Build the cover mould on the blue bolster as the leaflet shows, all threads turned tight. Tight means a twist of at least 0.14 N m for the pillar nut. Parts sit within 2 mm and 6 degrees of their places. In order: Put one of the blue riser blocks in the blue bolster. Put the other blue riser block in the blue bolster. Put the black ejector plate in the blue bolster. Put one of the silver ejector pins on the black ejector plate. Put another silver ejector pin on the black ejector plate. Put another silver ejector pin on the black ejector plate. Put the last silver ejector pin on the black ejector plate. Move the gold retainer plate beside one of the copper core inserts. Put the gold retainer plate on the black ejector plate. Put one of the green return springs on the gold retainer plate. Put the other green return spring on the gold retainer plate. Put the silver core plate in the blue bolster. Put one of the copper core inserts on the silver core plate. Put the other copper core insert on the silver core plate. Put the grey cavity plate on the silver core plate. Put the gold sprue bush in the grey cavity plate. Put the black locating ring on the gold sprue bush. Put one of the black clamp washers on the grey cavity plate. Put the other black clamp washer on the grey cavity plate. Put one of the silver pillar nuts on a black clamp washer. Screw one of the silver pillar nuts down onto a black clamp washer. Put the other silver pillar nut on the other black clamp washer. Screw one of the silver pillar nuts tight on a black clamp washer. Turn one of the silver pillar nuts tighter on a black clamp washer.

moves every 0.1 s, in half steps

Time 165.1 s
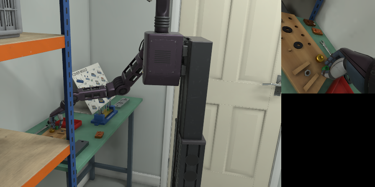C517 R391655590500600500400500491016t513525605i517554606m504554606r489557602l477558592e478600611

Rt500506500i500494500m500494500r500496500l500495500
Rr500495500l500494500
Rt500506498i500498499m500499499r500491500l500492500
hold
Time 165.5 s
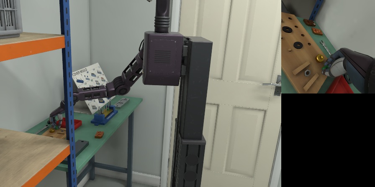C517 R391655590500600500400500491010t513528605i518550606m504550606r489550602l477551592e478600611

Rt500509497i500495498m500496498r500492500l500493499
Rt500508498
hold
hold
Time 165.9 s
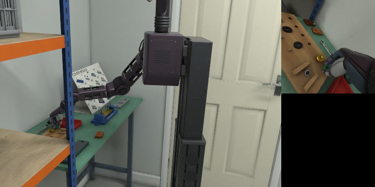C517 R391655590500600500400500491009t513529605i518550605m504551606r489542602l477544591e478600611

hold
R501490498
R504482499
R516470512500502500500
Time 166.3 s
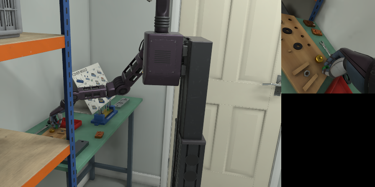C517 R391653590500600500400500491009t513529605i518549605m504550606r489542602l477544591e478600611

R530460527
R552460546500502500500
R569464560500504500500
R575468566
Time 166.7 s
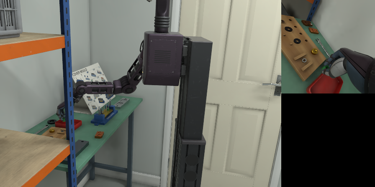C517 R399646598500600500400500493009t513529605i518549605m504550606r489542602l477544591e488601623

R576470570500504500500
R576472570499504498500
R577474568499504498500
R578474570500504500500
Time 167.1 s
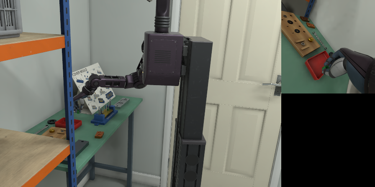C517 R416640613500600500400500496009t513529605i518549605m504550606r489542602l477544591e505596638

R576472570500504500500
R576472570499504498500
R575476566499504498500
R569492562500504500500
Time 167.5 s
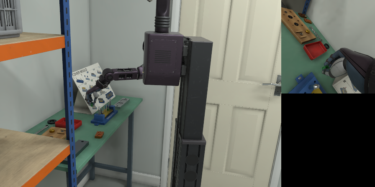C517 R435633631499600500400499500009t513529605i518549605m504550606r489542602l477544591e522584652

R559512556
R547538543501502498500
R533558528501502498500
R517558516
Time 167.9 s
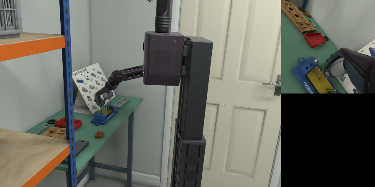C517 R446640640500600500400500501009t513529605i518549605m504550606r489542602l477544591e532578654

R508544506
R502524501
Rt502508498i499496499
hold
